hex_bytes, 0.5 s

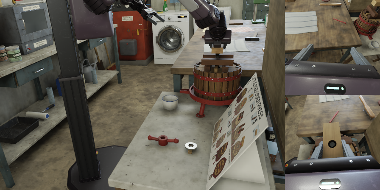R 338 300 1208, 24 61 76, 95 0 -30, 50. L 94 246 1771, 72 57 -39, -47 0 -88, 110. Base. Camera 624, -3 40 92, 100 7 0

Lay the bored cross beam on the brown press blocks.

6C38018F87FC7FC808A8E800800800800800800000800800800
